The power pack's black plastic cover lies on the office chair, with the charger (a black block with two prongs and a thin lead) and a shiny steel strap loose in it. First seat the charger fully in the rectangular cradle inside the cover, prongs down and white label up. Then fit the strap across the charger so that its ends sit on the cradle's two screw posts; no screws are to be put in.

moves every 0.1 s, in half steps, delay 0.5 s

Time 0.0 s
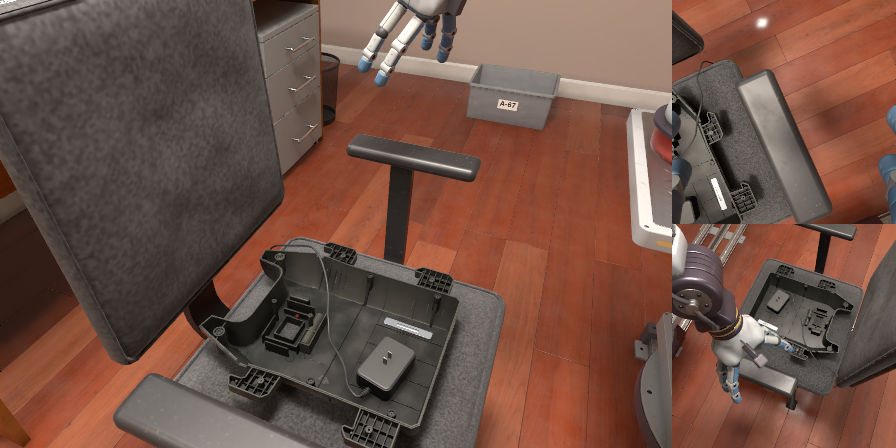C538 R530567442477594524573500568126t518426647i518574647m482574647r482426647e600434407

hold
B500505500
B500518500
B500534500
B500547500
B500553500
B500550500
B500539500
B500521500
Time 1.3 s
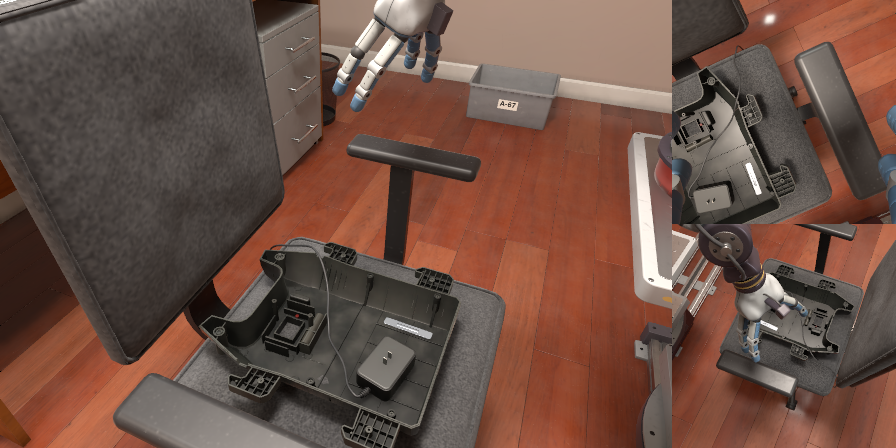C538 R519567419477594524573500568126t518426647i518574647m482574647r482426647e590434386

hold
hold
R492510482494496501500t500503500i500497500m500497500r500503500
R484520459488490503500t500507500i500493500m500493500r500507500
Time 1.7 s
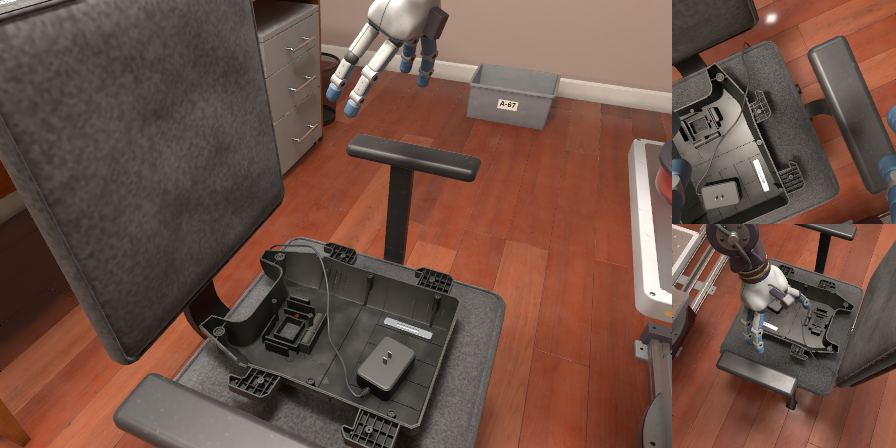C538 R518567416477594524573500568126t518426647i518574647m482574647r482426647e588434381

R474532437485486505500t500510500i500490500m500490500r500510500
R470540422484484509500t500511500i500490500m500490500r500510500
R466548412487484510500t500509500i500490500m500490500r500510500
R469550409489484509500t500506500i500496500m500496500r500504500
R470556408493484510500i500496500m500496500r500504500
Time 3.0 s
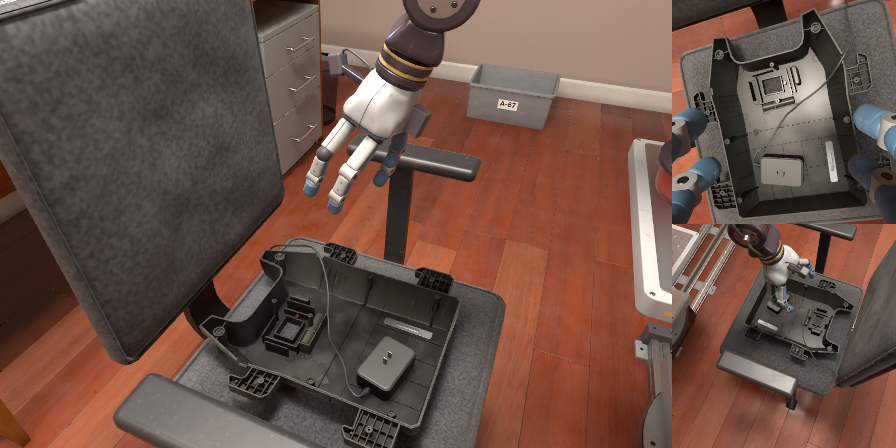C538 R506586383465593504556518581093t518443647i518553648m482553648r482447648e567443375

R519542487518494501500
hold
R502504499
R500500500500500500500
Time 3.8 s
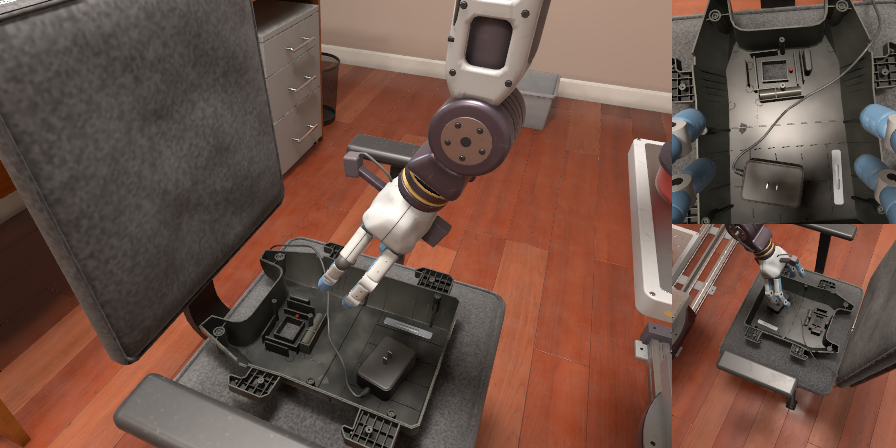C538 R509608368458588521546500589098t518443647i518556647m482556647r482444647e547459356

R501516497489502485500
R502522495482502479500
R502526495478502475500
R502530495474504472500
R501530493475504472500
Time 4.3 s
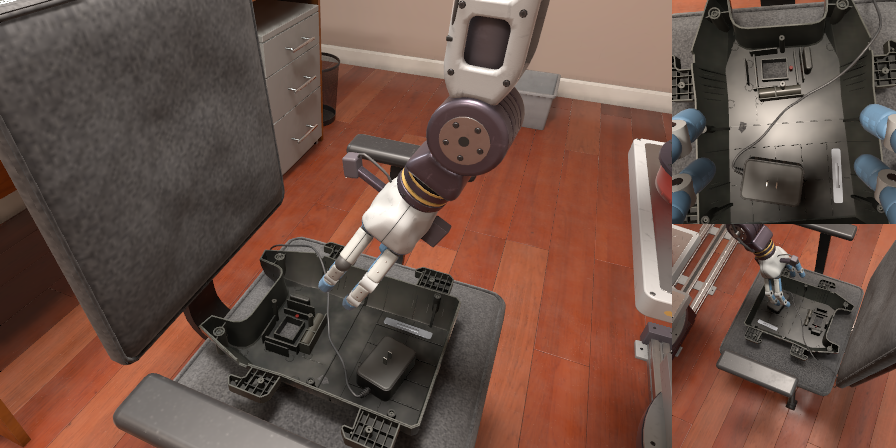C538 R509608368460589521546500589098t518443647i518556647m482556647r482444647e547459357

R502530495478504470500
R500530496480504469500
R500530496481504467500
R502530495485504465500
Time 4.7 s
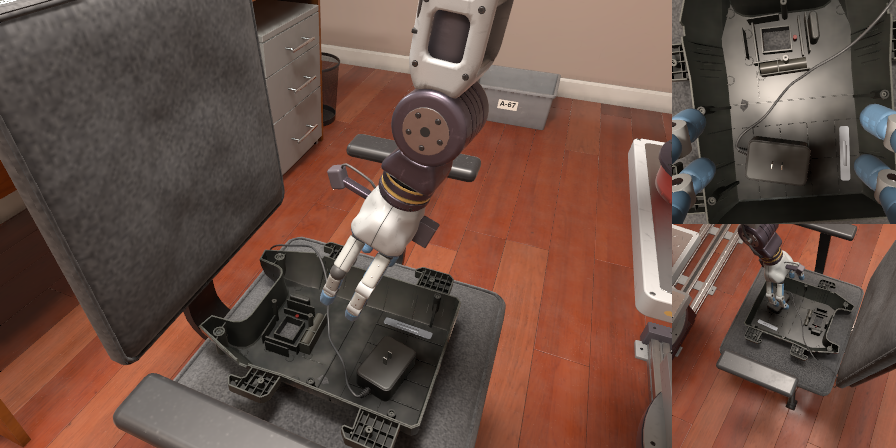C538 R510614367474596509548504588098t518443647i518556647m482556647r482444647e545460361

R501530493487504464500
R502530495487504464500
R500532496483504466500
R502532495481504467500
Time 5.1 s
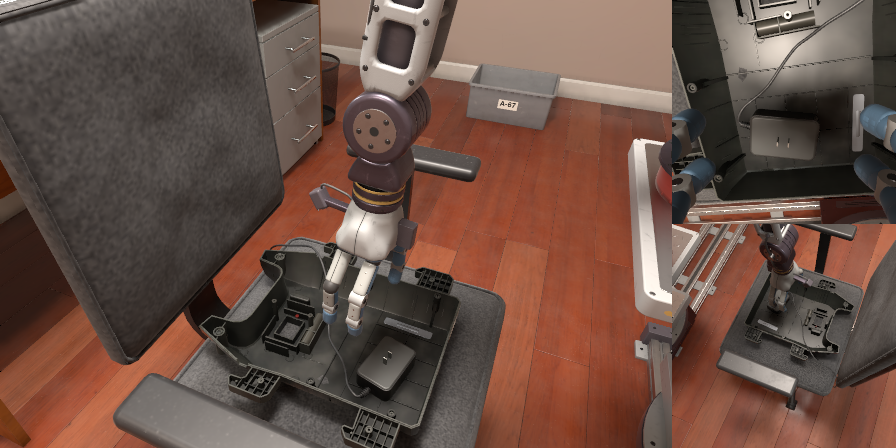C538 R511620365496600494552507585098t518443647i518556647m482556647r482444647e539466368

R502532495480504469500
R502532495480506469500
R502532495480506469500
R502530495483504472500
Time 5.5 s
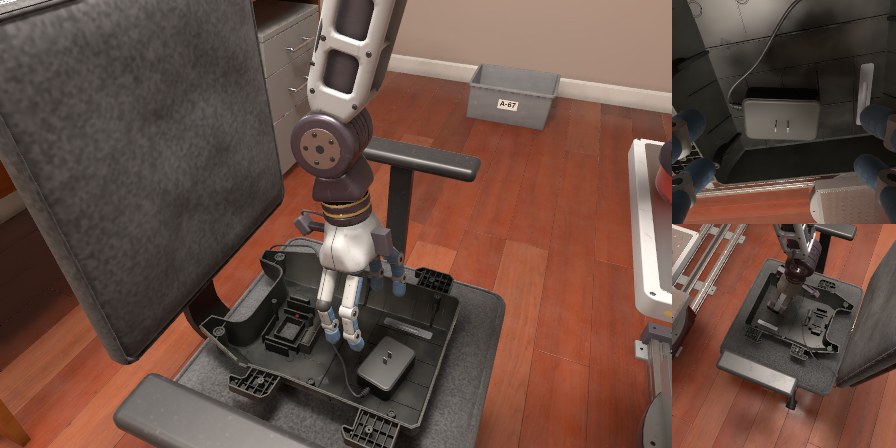C538 R512626364520597484556502583098t518443647i518556647m482556647r482444647e532476372

R502524495487502480500
R501516497492502486500
R500506500495502493500
hold
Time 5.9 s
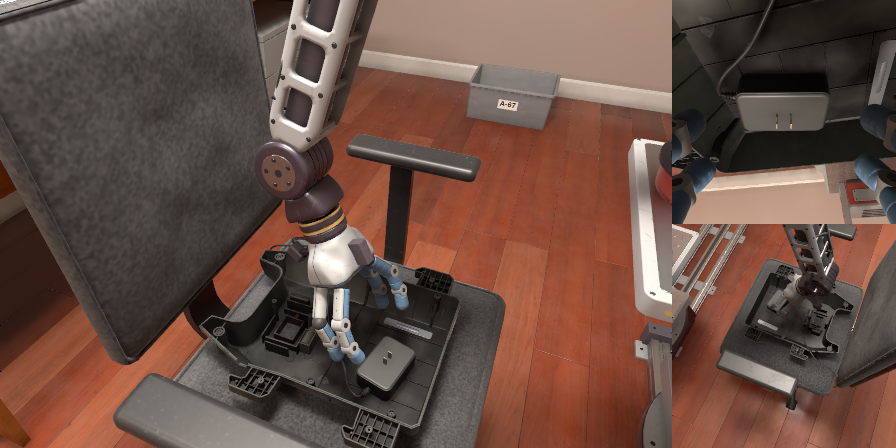C538 R513632363538588471558501581098t518443647i518556647m482556647r482444647e524490377

hold
hold
R507510497
R514520492
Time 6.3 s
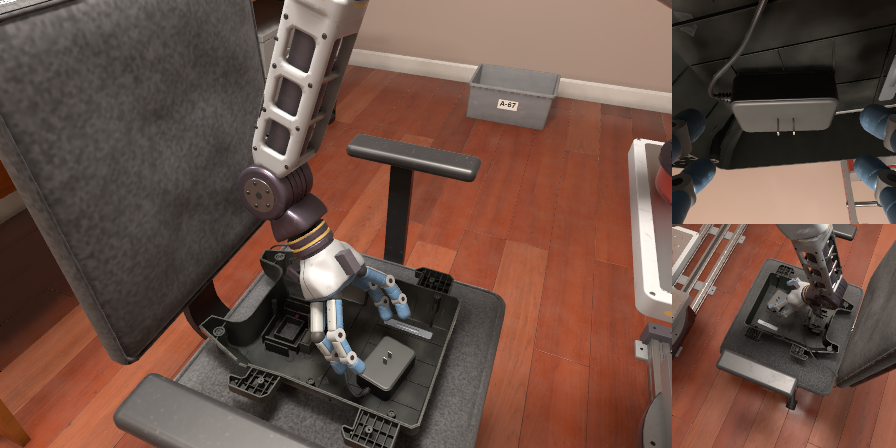C538 R514637362551577462560499580098t518443647i518556647m482556647r482444647e520502380

R517526490500498500500
R517524490
R516522491
R514518492
R507512495500498500500
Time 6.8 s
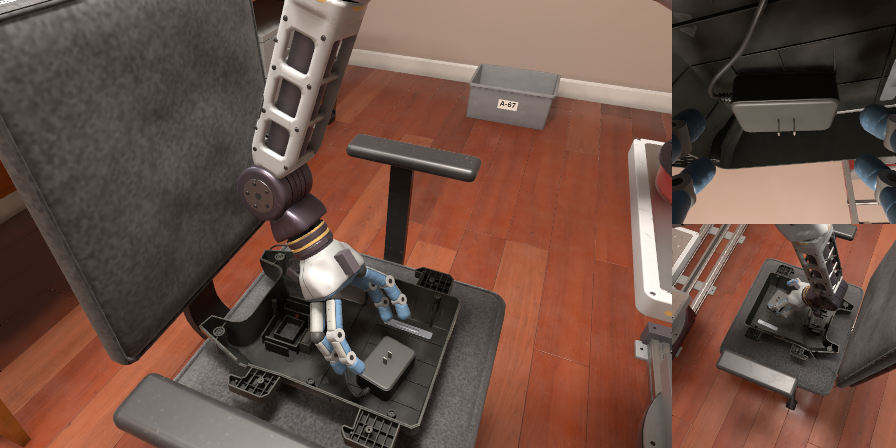C538 R514637362551577461561500579098t518443647i518556647m482556647r482444647e519503381

hold
R500500500500500500500
Rt500505500i500498500m500498500r500502500
Rt500508500i500495500m500495500r500505500
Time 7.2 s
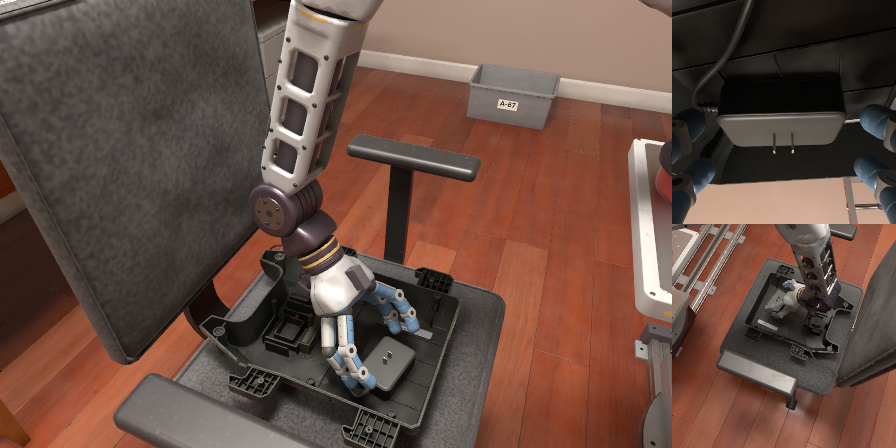C538 R517642360551577462560500580098t518443647i518556647m482556647r482444647e518506379

Rt500511500i500491500m500491500r500509500
Rt500510500i500489500m500489500r500511500
Rt500503500i500488500m500488500r500512500
Rt500493500i500488500m500488500r500512500
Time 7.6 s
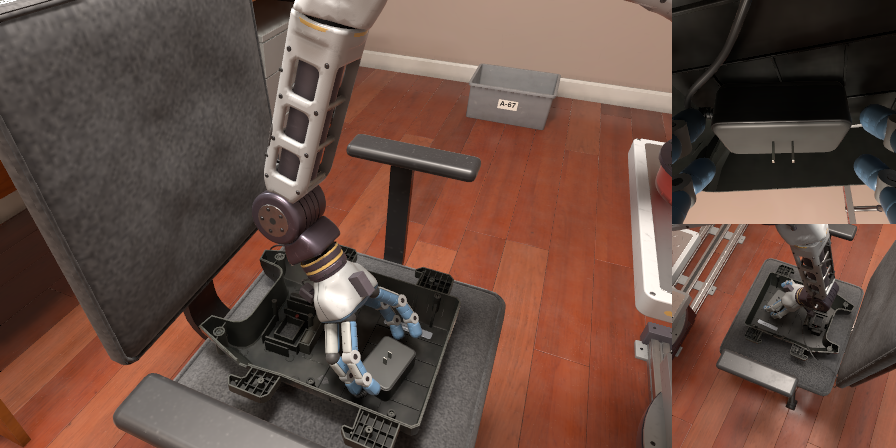C538 R518644359552577462559500580098t518443647i518556647m482556647r482444647e518507379

Ri500501500m500488500r500512500
Ri500502500m500488500r500512500
Rm500488500r500512500
Rm500488500r500512500
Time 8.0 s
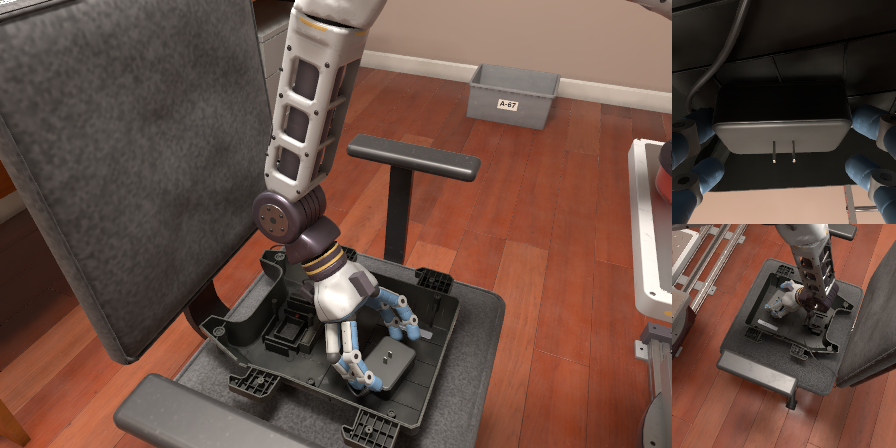C538 R518644359552577462560500580081t518452647i518549646m482549646r482451646e518507379

Rt500520499i500478497m500483495r500517495
Rt500507500i500498500m500499500r500501500
Rt500503500i500500501m500501501r500499501
Rt500513499i500483498m500491498r500509498
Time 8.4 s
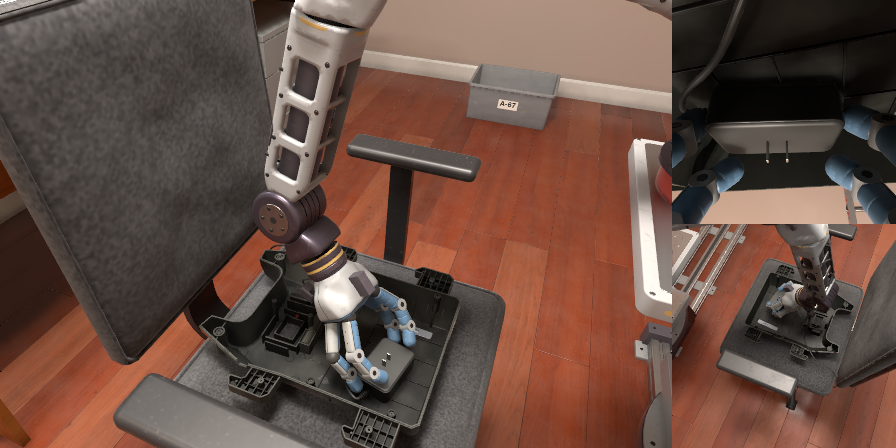C538 R518644359552577462560500580084t518445647i518545647m482534647r482465647e518507379

Rt500527497i500460491m500469487r500531487
Rt500541491i500444478m500456473r500544473
Rt500541491i500443478m500466478r500534478
Rt500543489i500442476m500472482r500528482
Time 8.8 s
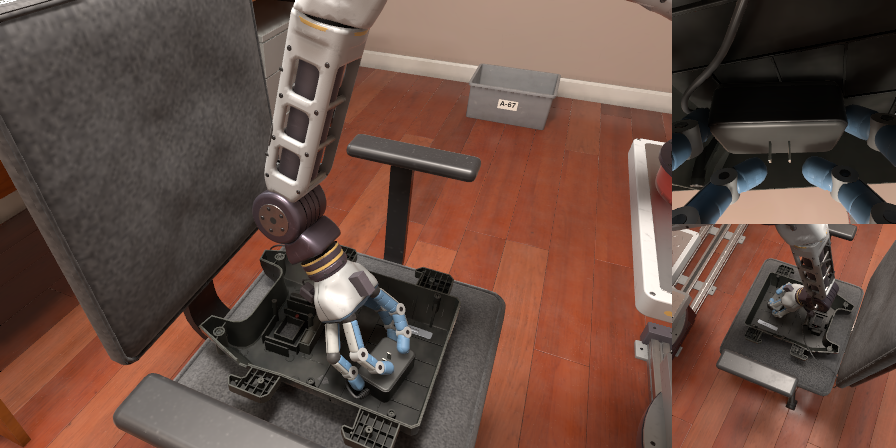C538 R518644359552577462560500580078t518450646i518544646m482519644r482481644e518507379

hold
hold
Ri500443477m500472481r500528481
R500496500
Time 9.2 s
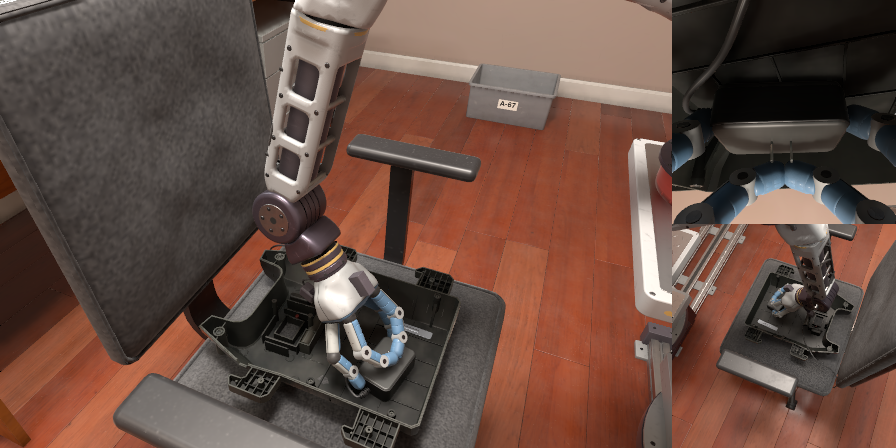C538 R518644359552577462560500580076t518452646i518544646m482506640r482494640e518507379

R500482500505500507500
R500466500511500515500
R500458500516498521500
R498462501518496527500
R500474500520496531500
R503488501521496532500
R505496502521494532500
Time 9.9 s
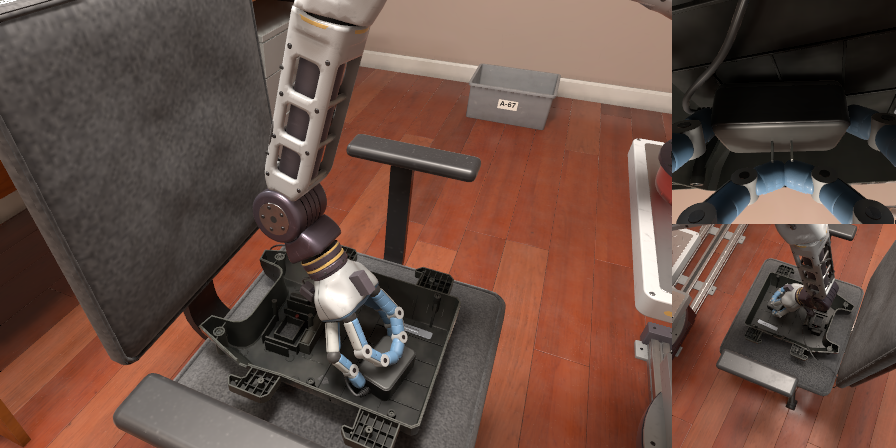C538 R519643359550578463560500580075t519453646i518543646m482505640r482495640e518505379

R503498503521494532500
R503498501521494532500
R504498500521494532500
R504498500521494532500
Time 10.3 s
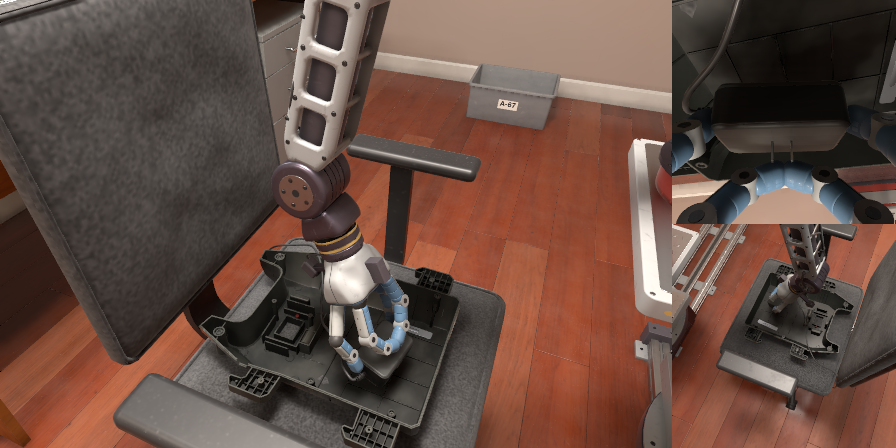C538 R518636359535590474558501581075t519453646i518543646m482505640r482495640e524490373

R505498502521494532500
R505500502522494534500
R505502502522494534500
R505504502519494533500
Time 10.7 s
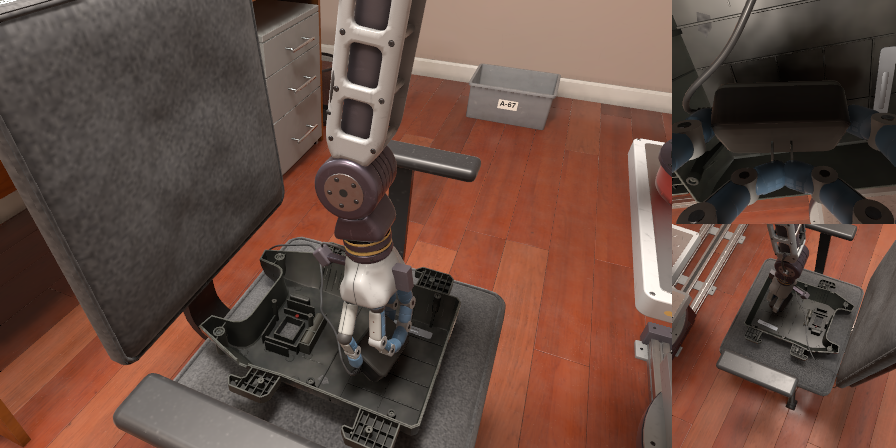C538 R518636360514598489555501584075t518453646i518543646m482505640r482495640e528482366

R505504502519494533500
R503508501520494535500
R503512501520494535500
R503516501518494536500
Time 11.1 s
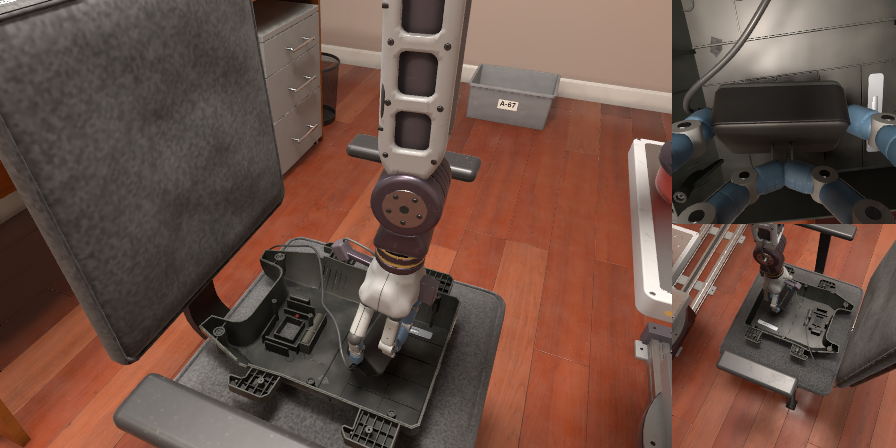C538 R518635360491599504551501586075t518453646i518543646m482505640r482495640e530479358

R503518501518494536500
R503522501517496534500
R500520500516496532500
R500516500514496527500
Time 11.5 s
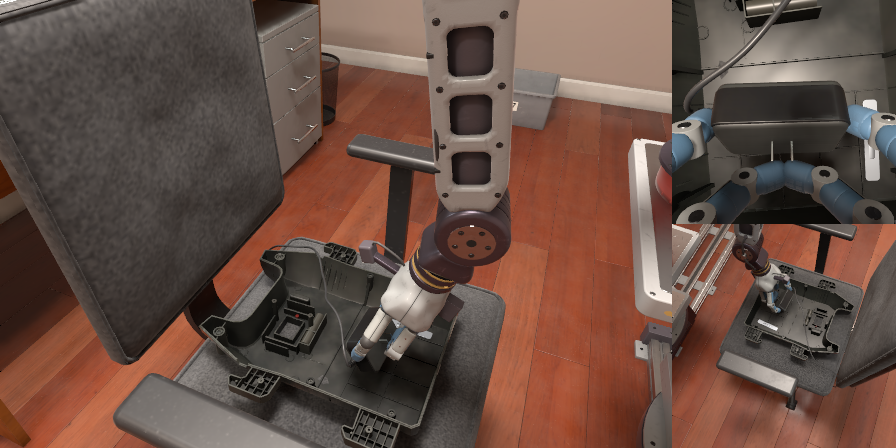C538 R518636361467593517547500588075t518453646i518543646m482505640r482495640e529484347

R500512500509496520500
R500508500505498511500
hold
hold
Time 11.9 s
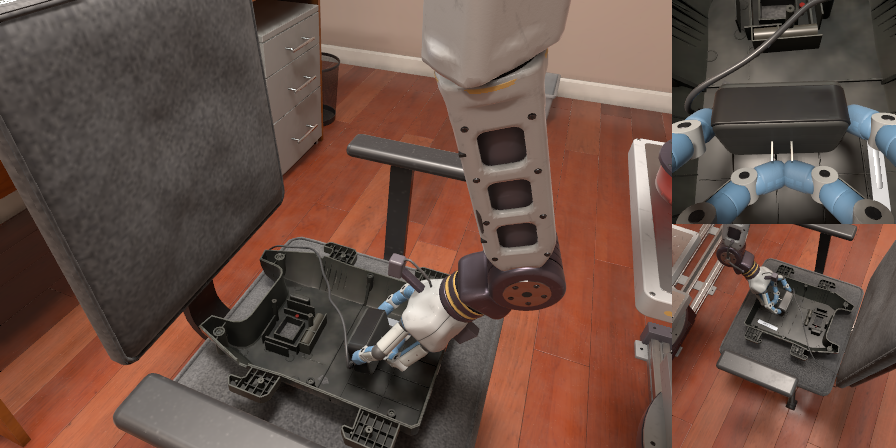C538 R518640361445579526543500590075t518453646i518543646m482505640r482495640e526500334

hold
hold
hold
R500504500
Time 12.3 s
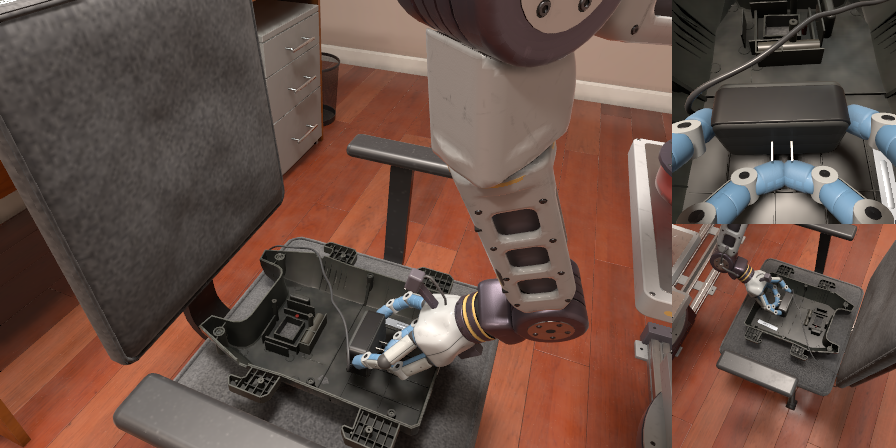C538 R517642362434569530541500591075t518453646i518543646m482505640r482495640e525512327

R501508502
R501512502
R501512502
R500512500501502502500
R500510500
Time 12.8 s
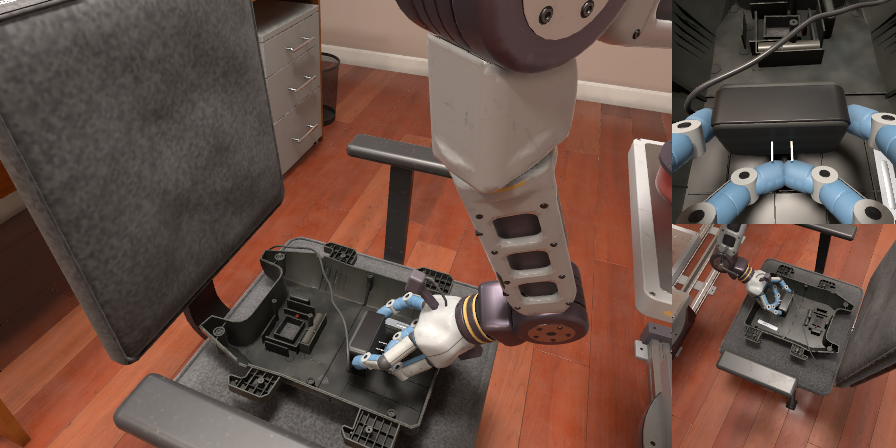C538 R517642361434568530541500591075t518453646i518543646m482505640r482495640e526512327

R500510500t500535493i500452484m500477485r500523485
R500500500t500514499i500480497m500490495r500510495
Rt500499500i500500501m500499500r500501500
Rm500501500r500499500
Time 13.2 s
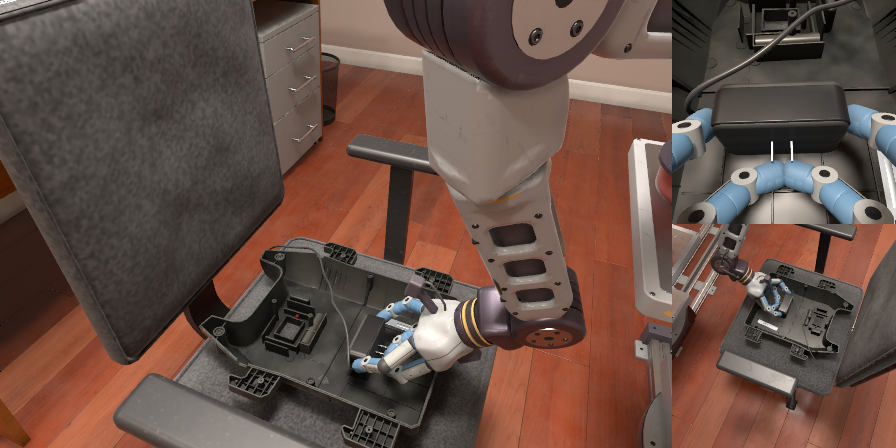C538 R517645362434568530542500591075t518453646i518543646m482505640r482495640e525515327

Rt500499500i500500501
Ri500499500m500500499r500500499
Rt500498500i500501500m500501500r500499500
Rt500494500i500505499m500509502r500491502
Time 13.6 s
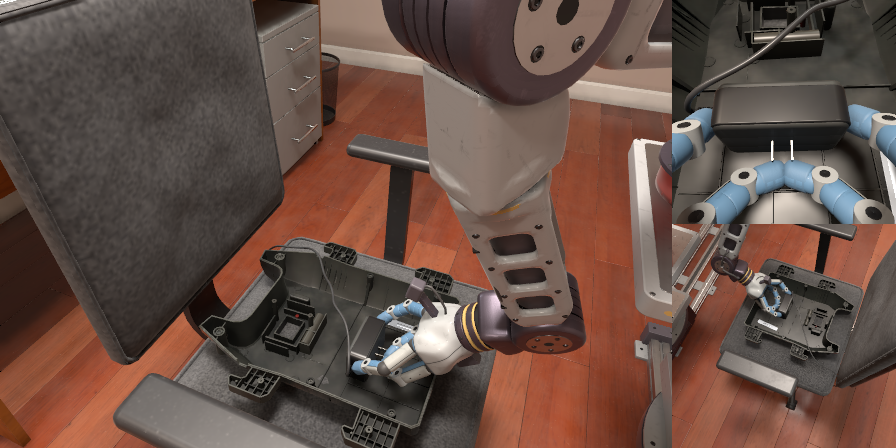C538 R517646362433568531542500591076t519453646i518544646m482505640r482495640e525517326

Rt500490500i500510499m500520504r500480504
Rt500490501i500511500m500528505r500472505
Rt500491501i500511500m500530504r500470504
Rt500492500i500510500m500528502r500472502
Rt500495500i500506500m500523500r500477500
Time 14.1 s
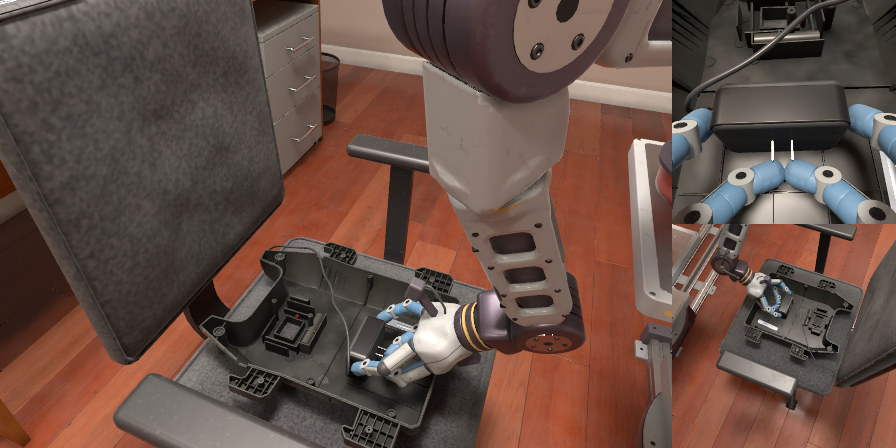C538 R517646362433568531542500591081t518450646i518547647m482507641r482493641e525517326

Rt500498500i500502500
Rt500501500i500499500
Rt500503500i500498500m500503500r500497500
Rt500503500i500497500m500502500
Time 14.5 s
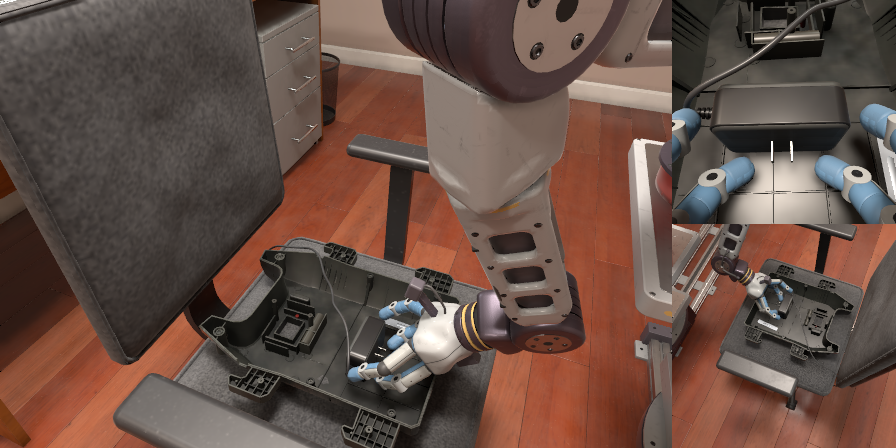C538 R517646362433568531542500591104t518438647i518558647m482533646r482467646e525517326

R502490499498500496500t500503500i500497500r500499500
R504474498495500489500t500503500i500497500
R504462498491500480500t500503500i500497500
R500458500486500473500i500497500
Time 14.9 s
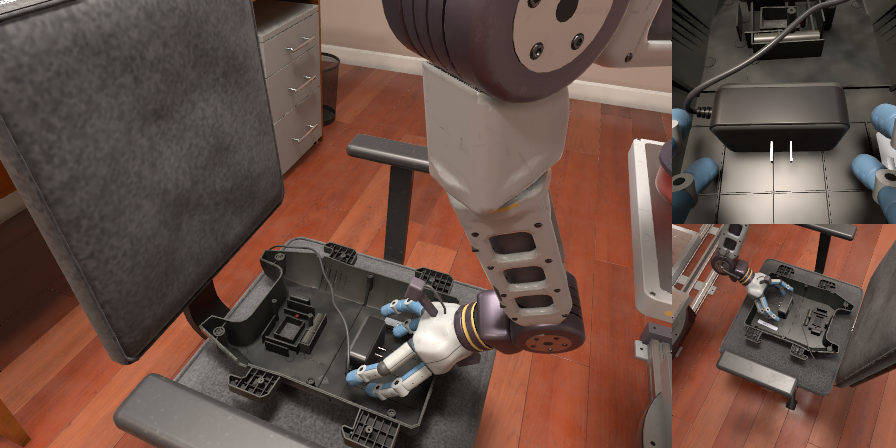C538 R517646362433568531542500591112t519434647i518563647m482556646r482444646e525517326

R493464503484498468500t500502500
R485476505485500465500t500503500
R477488508484500463500
R474492509484500463500t500502500
